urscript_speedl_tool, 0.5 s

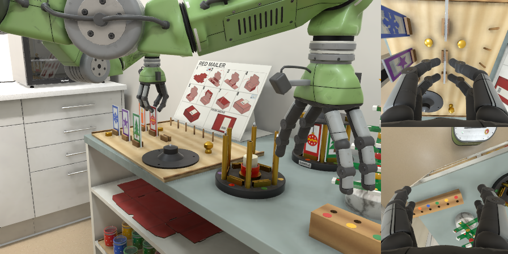R 195 177 472, 0 100 0, -33 0 94, 126, tips 18 -74 147, 18 74 147, -18 74 147, -18 -74 147. L -136 241 1206, 0 100 -1, 81 0 58, 15, tips 18 15 146, 18 -15 146, -18 -16 147, -18 15 147. Base. Camera 353, 0 25 97, 100 -1 0

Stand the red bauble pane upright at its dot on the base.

speedl(in_tool([0.000, 0.000, 0.000, 0.00, 0.00, 0.00]), a=5) # right
rq_move(0) # right
set_thumb([0.000, 0.000, 0.000]) # right
set_index([0.000, 0.000, 0.000]) # right
set_middle([0.000, 0.000, 0.000]) # right
set_ring([0.000, 0.000, 0.000]) # right
speedl(in_tool([0.001, 0.000, 0.002, -0.01, 0.01, 0.00]), a=5) # left
rq_move(241) # left
set_thumb([0.000, -0.007, 0.000]) # left
set_index([0.000, 0.009, 0.000]) # left
set_middle([0.000, 0.012, 0.000]) # left
set_ring([0.000, -0.010, 0.000]) # left
set_base([0.000, 0.000, 0.000])
